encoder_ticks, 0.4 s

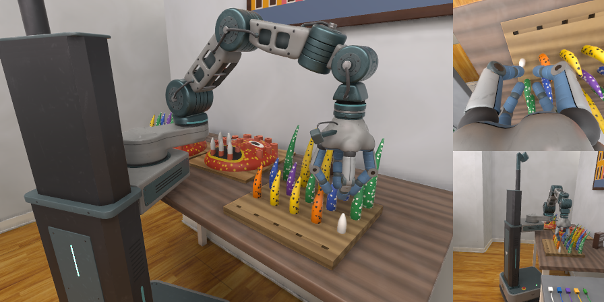R joints 34 75 42 72 1 67 -119, 34 -543 926, 0 1 -100, 99 16 0, 30, tips 0 -24 157, 25 0 158, 0 25 157, -25 0 157. Torso joints 587. Base. Camera -567 -506 1203, 88 34 -32, 35 -94 -3
2440,2904,2526,2864,2056,2806,691,30,0,-24,157,25,0,158,0,25,157,-25,0,157,587,0,0,2048

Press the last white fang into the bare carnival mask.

2453,2904,2619,2845,2047,2724,690,31,0,-24,157,25,0,158,0,26,157,-25,0,157,587,0,0,2048
